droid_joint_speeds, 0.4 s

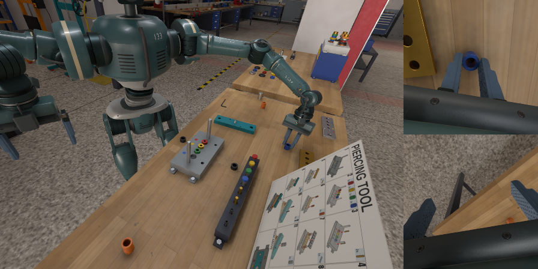R joints -19 108 25 124 106 -85 40, 340 -344 206, -1 -1 -100, -1 100 -1, 110. L joints 89 56 -115 56 -63 67 -83, 528 467 27, 4 -19 -98, -97 -25 1, 24. Torso joints 432. Base. Camera 853 -228 549, -65 46 -61, 54 84 6

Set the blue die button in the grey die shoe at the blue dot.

[0.00, 0.00, 0.00, 0.00, 0.00, 0.00, 0.00, 0.00, 0.03, 0.02, 0.00, 0.03, -0.01, 0.02, 0.02, 0.88, 0.000, 0.000, 0.000, 0.000]
